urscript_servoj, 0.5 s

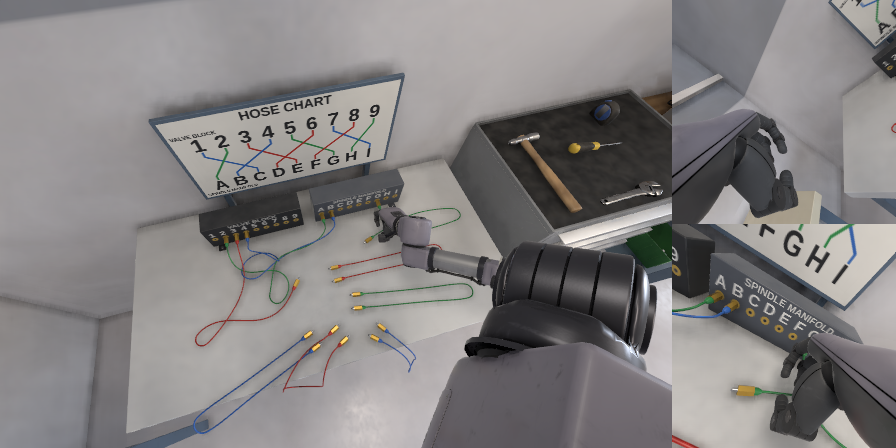R joints -34 32 98 -10 -41 79, 288 -497 46, 9 8 -99, 68 -73 0, 12, tips 16 28 108, 23 65 109, 5 44 74, -11 40 66, -27 38 59. L joints -25 15 140 0 -50 0, 406 311 296, 48 15 -86, -87 21 -45, 12, tips 16 -28 108, 23 -66 109, 5 -43 74, -11 -40 66, -27 -38 59. Torso joints 601. Base. Head -58 62. Camera 194 -55 896, 25 -40 -88, -85 -52 0
servoj([-0.5898, 0.5631, 1.7121, -0.1661, -0.7145, 1.3856]) # right
rq_move(223) # right
set_thumb([0.016, 0.028, 0.108]) # right
set_index([0.023, 0.065, 0.109]) # right
set_middle([0.005, 0.044, 0.074]) # right
set_ring([-0.011, 0.040, 0.066]) # right
set_little([-0.027, 0.038, 0.059]) # right
servoj([-0.4375, 0.2686, 2.4434, 0.0025, -0.8689, 0.0038]) # left
rq_move(224) # left
set_thumb([0.016, -0.028, 0.108]) # left
set_index([0.023, -0.066, 0.109]) # left
set_middle([0.005, -0.043, 0.074]) # left
set_ring([-0.011, -0.040, 0.066]) # left
set_little([-0.027, -0.038, 0.059]) # left
set_torso([0.601])
set_base([0.000, 0.000, 0.0000])
set_head([-1.0181, 1.0832])

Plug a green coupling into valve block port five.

servoj([-0.5185, 0.4850, 1.6363, -0.1901, -0.6917, 1.3190]) # right
rq_move(224) # right
set_index([0.022, 0.065, 0.109]) # right
servoj([-0.4378, 0.2705, 2.4433, 0.0026, -0.8687, 0.0054]) # left
set_base([0.000, 0.000, 0.0001])
set_head([-1.0170, 1.0832])
